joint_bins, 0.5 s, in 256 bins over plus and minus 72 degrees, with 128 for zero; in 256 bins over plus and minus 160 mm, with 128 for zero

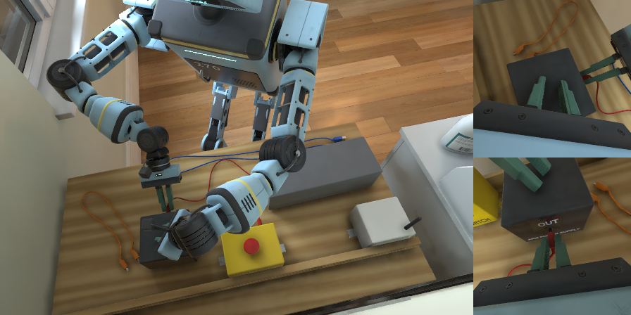R joints 118 24 -104 106 -142 55 75, 582 3 55, 64 35 -69, 48 -88 0, 12. L joints 101 10 -45 50 -97 87 -63, 670 50 106, -1 -64 -77, -100 3 -1, 25. Torso joints 363. Base. Camera 791 357 869, -46 -23 -86, -35 93 -6

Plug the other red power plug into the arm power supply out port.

128 126 128 124 129 126 126 0 128 128 128 126 128 127 127 59 128 128 128 128
